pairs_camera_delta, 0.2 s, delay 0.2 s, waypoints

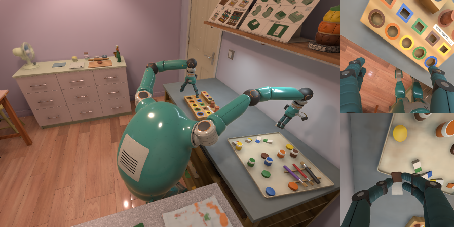R 703 75 1108, -13 77 63, -81 29 -51, 17, tips 0 -17 145, 12 16 146, -12 17 146. L 149 -159 1380, -1 83 56, 75 38 -55, 126, tips 0 75 145, 12 -74 147, -12 -74 147. Base. Camera 796, 1 -83 -56

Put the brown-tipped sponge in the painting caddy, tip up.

R: position x=+0 y=+0 z=+0 rotation rx=+0.3 ry=+0.3 rz=-0.4 grip=-1 thumb thumb_x=+0 thumb_y=+0 thumb_z=+0 index index_x=+0 index_y=-1 index_z=+0 middle middle_x=+0 middle_y=+1 middle_z=+1 | L: position x=+0 y=+0 z=+0 | base forward=-12 left=+19 turn_left=+4.5
